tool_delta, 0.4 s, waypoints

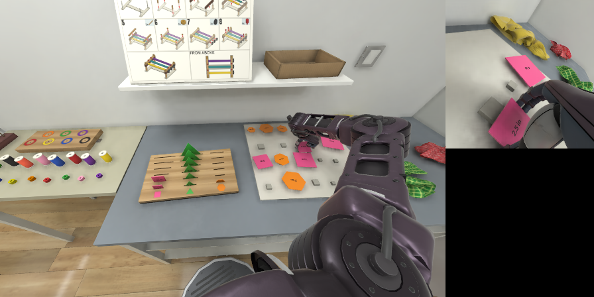R 396 523 506, 3 99 11, 99 -4 10, 57, tips 12 5 105, 20 74 106, 5 73 106, -9 33 54, -18 33 48. Base. Head -28 47. Camera 555, 0 73 68, 100 0 0

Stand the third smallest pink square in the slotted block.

R502500479500500500485t500506500i500497500m500496500r500500497l501500498 E500500
